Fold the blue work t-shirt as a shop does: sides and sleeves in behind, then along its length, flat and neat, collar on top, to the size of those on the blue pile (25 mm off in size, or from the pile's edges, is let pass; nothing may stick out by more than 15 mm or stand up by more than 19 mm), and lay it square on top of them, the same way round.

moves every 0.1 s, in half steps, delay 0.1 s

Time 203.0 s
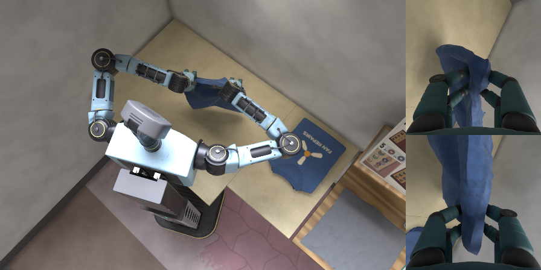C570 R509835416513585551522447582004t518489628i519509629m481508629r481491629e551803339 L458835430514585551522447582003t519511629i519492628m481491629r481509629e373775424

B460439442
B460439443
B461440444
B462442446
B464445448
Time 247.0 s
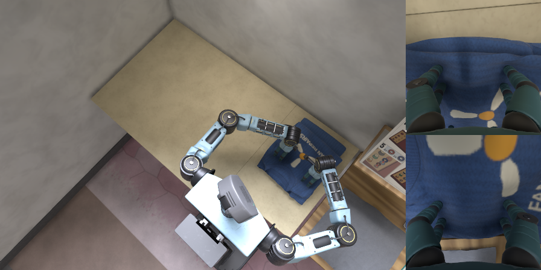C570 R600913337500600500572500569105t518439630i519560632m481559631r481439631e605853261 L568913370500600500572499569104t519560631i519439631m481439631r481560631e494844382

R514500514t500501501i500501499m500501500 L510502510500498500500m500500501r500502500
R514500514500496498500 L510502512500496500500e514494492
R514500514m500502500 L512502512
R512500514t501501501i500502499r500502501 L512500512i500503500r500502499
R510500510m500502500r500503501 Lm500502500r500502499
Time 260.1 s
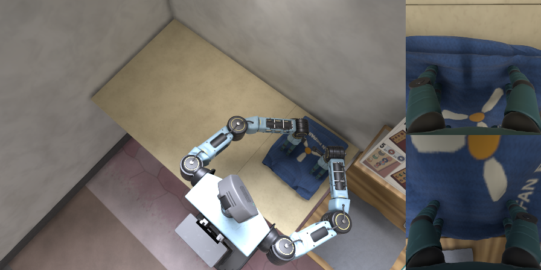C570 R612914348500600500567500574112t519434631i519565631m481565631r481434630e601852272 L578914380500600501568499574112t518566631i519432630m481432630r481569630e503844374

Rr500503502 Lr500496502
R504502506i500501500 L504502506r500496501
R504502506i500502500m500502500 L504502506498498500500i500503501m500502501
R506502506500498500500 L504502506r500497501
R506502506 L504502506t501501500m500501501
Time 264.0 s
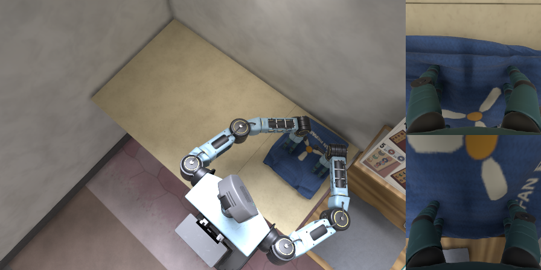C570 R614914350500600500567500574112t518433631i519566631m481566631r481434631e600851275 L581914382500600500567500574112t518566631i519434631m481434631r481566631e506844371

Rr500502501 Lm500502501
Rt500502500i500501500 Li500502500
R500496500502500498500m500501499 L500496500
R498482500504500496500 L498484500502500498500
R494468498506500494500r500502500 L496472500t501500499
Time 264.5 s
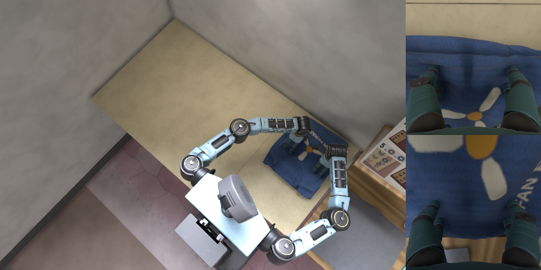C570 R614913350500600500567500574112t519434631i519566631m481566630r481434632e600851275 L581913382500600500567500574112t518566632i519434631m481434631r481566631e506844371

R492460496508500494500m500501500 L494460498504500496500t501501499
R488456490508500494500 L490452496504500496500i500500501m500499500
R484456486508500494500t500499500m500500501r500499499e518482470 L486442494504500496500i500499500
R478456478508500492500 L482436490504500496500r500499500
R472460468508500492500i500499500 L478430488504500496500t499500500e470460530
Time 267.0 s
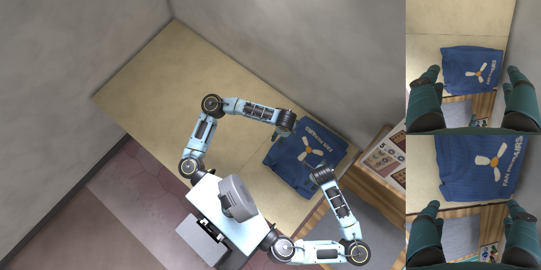C570 R594869326518596521563472573112t519434631i519565631m481566631r481434631e610837246 L559851373514598516564479574112t518566631i519434631m481434631r481566631e481814389

hold
hold
R496498498 L494502502496496500500
L492506506490492500500
L488510510484488498500
L486512512480486498500
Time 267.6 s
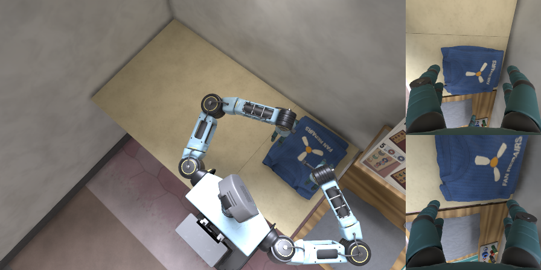C570 R594869326518596521563472573112t519434631i519565631m481566631r481434631e610837246 L558851373514598514563480575112t518566631i519434631m481434631r481566631e480815389

L484514512476484498500
L482514512474482498500
L482516514472480498500
L480516516472478498500
L480518516470476500500
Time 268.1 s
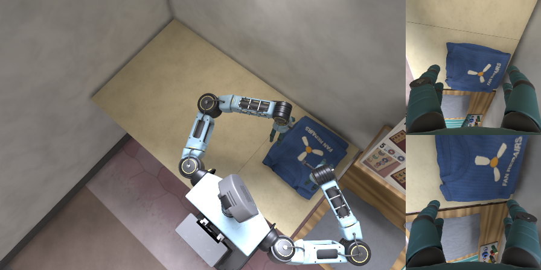C570 R594869326518596521563472573112t519434631i519565631m481566631r481434631e610837246 L556854376514599500554492584112t518566631i519434631m481434631r481566631e476819392

L480520516468476498500
L480522516466476498500
L480522516466476498500
L480524516464474498500
L480526516464474498500
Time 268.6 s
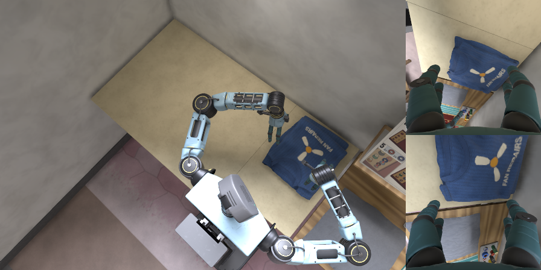C570 R594869326518596521563472573112t519434631i519565631m481566631r481434631e610837246 L552858379516597481540511591112t518566631i519434631m481434631r481566631e469824394

L482528516462472498500e466530506
L482530514462472498500e464526506
L484532514462472498500
L484532512462472498500
L486534510462472498500
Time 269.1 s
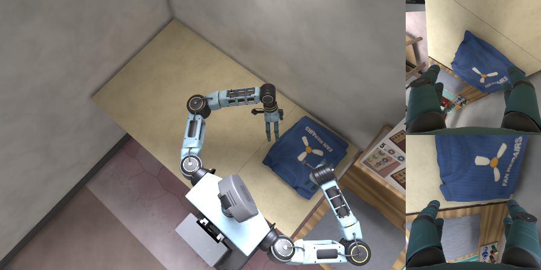C570 R594869326518596521563472573112t519434631i519565631m481566631r481434631e610837246 L549864381523589461523534591112t518566631i519434631m481434631r481566631e462830396

L488536510460470498500
L488538508460470498500
L490540506460470498500
L492540504462472498500
L494540504462472498500
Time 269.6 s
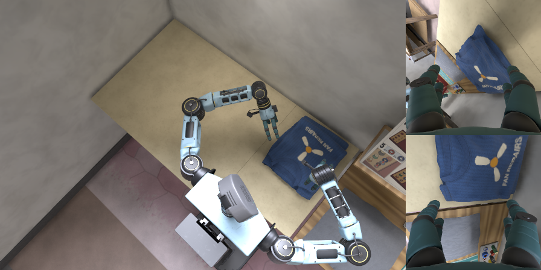C570 R594869326518596521563472573112t519434631i519565631m481566631r481434631e610837246 L547871383533576444506557582112t518566631i519434631m481434631r481566631e455837395

L494542502462472498500
L496542500462472498500
L496542500464472498500
L498542498464474498500
L498542498466474498500
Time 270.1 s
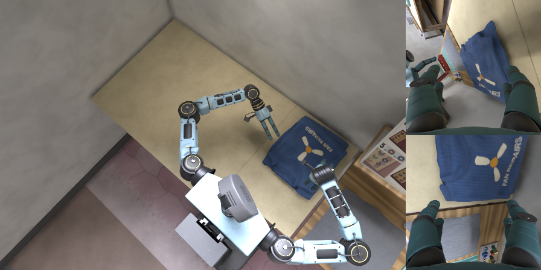C570 R594869326518596521563472573112t519434631i519565631m481566631r481434631e610837246 L547879383546559434493577564112t518566631i519434631m481434631r481566631e449844394

L500542496468476498500
L500540496468476498500
L500538496470476498500
L500538496470478498500e488524490
L502536494472478498500
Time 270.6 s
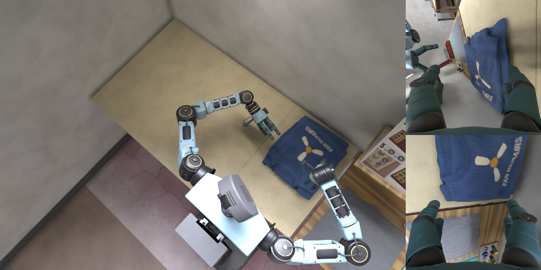C570 R594869326518596521563472573112t519434631i519565631m481566631r481434631e610837246 L547886383558543431485589543112t518566631i519434631m481434631r481566631e446851392

L502534494474480498500
L502530494476482498500
L500528496478484498500e494534486
L500524496482486498500e494534484
L500518496488490500500
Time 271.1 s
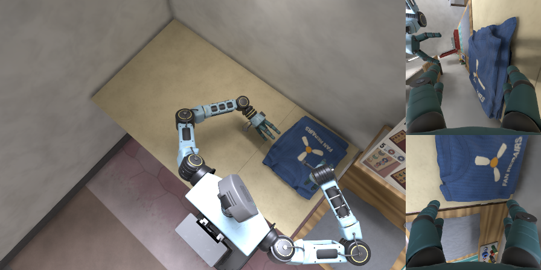C570 R594869326518596521563472573112t519434631i519565631m481566631r481434631e610837246 L548893382567530432482595524112t518566631i519434631m481434631r481566631e443856390

hold
hold
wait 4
L500498498
L500496498
hold
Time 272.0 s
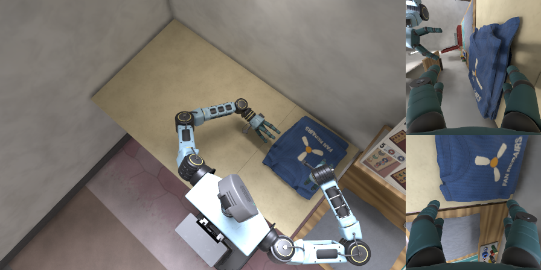C570 R594869326518596521563472573112t519434631i519565631m481566631r481434631e610837246 L548895382570527434481596518112t518566631i519434631m481434631r481566631e443859388

hold
L500498498
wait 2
L500500484
L500502472e492516490
L500504464e490518490
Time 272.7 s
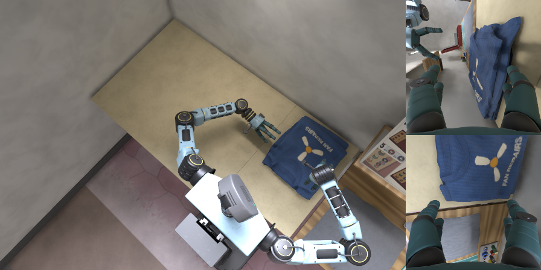C570 R594869326518596521563472573112t519434631i519565631m481566631r481434631e610837246 L549895381570527434481596518112t518566631i519434631m481434631r481566631e443859388

L502504462e492516490
L504504464e496510494
L506506468e500508496
L508510470e504508496
L510512474e508508498
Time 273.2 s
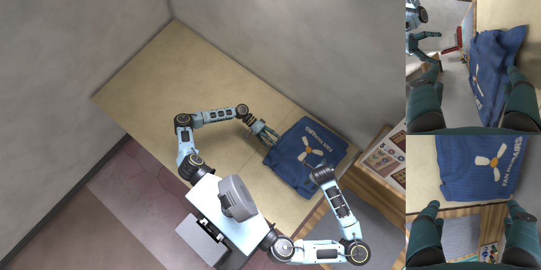C570 R594869326518596521563472573112t519434631i519565631m481566631r481434631e610837246 L549896374570527434481596518112t518566631i519434631m481434631r481566631e441861387

L510512476
L510512480
L512510482
L512506484
L512504486
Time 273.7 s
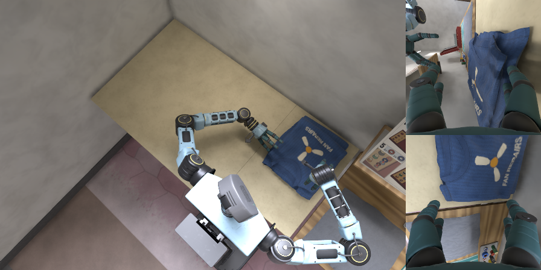C570 R594869326518596521563472573112t519434631i519565631m481566631r481434631e610837246 L552899370570527434481596518112t518567631i519434631m481434631r481566631e442863386

L512502488
L514500490
L514498490
L516498490
L516498490
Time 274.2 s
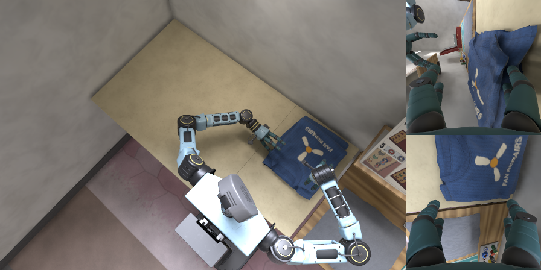C570 R594869326518596521563472573112t519434631i519565631m481566631r481434631e610837246 L555899368570527434481596518112t518567631i519434631m481434631r481566631e444864386

L516498490
L516496490
L516496490
L516496492
L516498494
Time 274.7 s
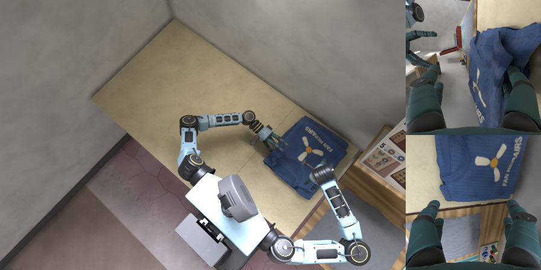C570 R594869326518596521563472573112t519434631i519565631m481566631r481434631e610837246 L558899367570527434481596518112t518567631i519434631m481434631r481566631e447865386

L516498494
hold
hold
Lt501499500
hold
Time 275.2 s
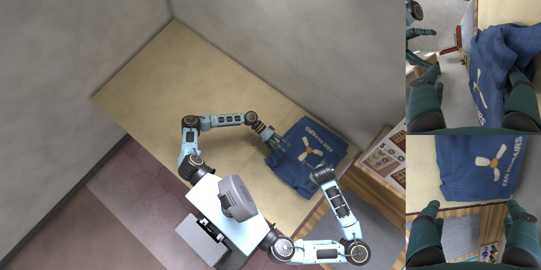C570 R594869326518596521563472573112t519434631i519565631m481566631r481434631e610837246 L560898366570527434480596518112t519566631i519434631m481434631r481566631e449865386

Lr500501500
hold
L500500498
hold
Lr500499500
hold
L504498498t499500500
L510498498
L514498498
L516500500
L516500500r500499501
